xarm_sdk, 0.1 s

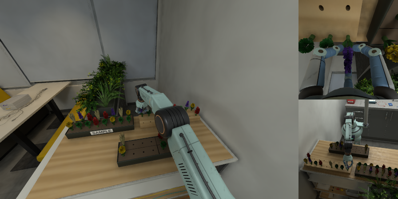R 726 126 118, 31 -1 -95, 48 86 15, 26, tips 0 -22 146, 18 10 146, -17 10 146. Base. Camera 60 193 660, 83 -16 -54, -19 -98 0
arm.set_servo_cartesian([726.1, 126.0, 117.9, 171.0, 15.6, 148.5])
arm.set_gripper_position(155)
arm.move_thumb(0.0, -21.7, 146.0)
arm.move_index(18.2, 10.3, 145.7)
arm.move_middle(-17.5, 10.3, 145.6)
base.move(0.0, 0.0, 0.0)

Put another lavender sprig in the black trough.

arm.set_servo_cartesian([726.1, 126.0, 125.9, 171.0, 15.6, 148.5])
arm.set_gripper_position(65)
arm.move_thumb(0.0, -16.8, 143.8)
arm.move_index(11.4, 6.4, 142.9)
arm.move_middle(-11.2, 7.1, 142.8)
base.move(0.1, 0.1, 0.0)
